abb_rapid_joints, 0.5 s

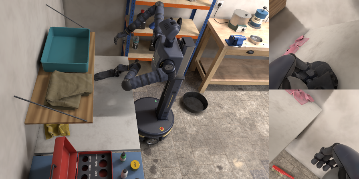R joints 14 121 -48 127 52 -10 55, 395 -441 895, 9 1 -100, 99 10 9, 55, tips 15 12 124, 21 82 125, 4 82 125, -13 82 122, -27 84 109. L joints 74 12 -109 122 7 -87 100, 418 -85 822, 32 -13 -94, -87 36 -34, 6, tips 16 -39 123, 22 -59 125, 4 -60 125, -13 -56 122, -28 -57 110. Torso joints 629. Base. Camera 598 1382 2204, -17 -66 -73, -99 10 13
T_ROB_R: MoveAbsJ [13.8,120.6,-47.9,126.9,52.2,-9.9,54.7], vmax, fine, tool0;
T_ROB_R: g_MoveTo 55.0;
T_ROB_R: Set_thumb [15.1,11.7,124.5];
T_ROB_R: Set_index [20.7,81.7,125.3];
T_ROB_R: Set_middle [3.9,81.7,125.4];
T_ROB_R: Set_ring [-12.5,82.1,121.6];
T_ROB_R: Set_little [-27.4,84.4,109.3];
T_ROB_L: MoveAbsJ [74.0,11.8,-109.4,121.6,7.5,-86.6,99.5], vmax, fine, tool0;
T_ROB_L: g_MoveTo 5.7;
T_ROB_L: Set_thumb [15.7,-38.5,122.9];
T_ROB_L: Set_index [21.6,-58.9,124.9];
T_ROB_L: Set_middle [4.2,-59.6,124.9];
T_ROB_L: Set_ring [-12.9,-55.8,122.3];
T_ROB_L: Set_little [-27.9,-57.4,109.6];
Set_torso [629.3];
Set_base [0.0,0.0,0.0];

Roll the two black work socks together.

T_ROB_R: Set_thumb [15.1,11.9,124.5];
T_ROB_R: Set_index [20.8,81.9,125.6];
T_ROB_R: Set_middle [3.9,82.5,125.5];
T_ROB_R: Set_ring [-12.7,81.7,121.6];
T_ROB_R: Set_little [-27.2,83.8,109.2];
T_ROB_L: MoveAbsJ [74.9,11.5,-106.9,121.7,12.1,-87.5,98.2], vmax, fine, tool0;
T_ROB_L: g_MoveTo 0.0;
T_ROB_L: Set_thumb [17.7,-57.0,116.0];
T_ROB_L: Set_index [20.5,-47.9,120.9];
T_ROB_L: Set_middle [4.3,-53.8,122.8];
T_ROB_L: Set_ring [-12.9,-53.7,121.3];
T_ROB_L: Set_little [-27.9,-56.2,109.6];
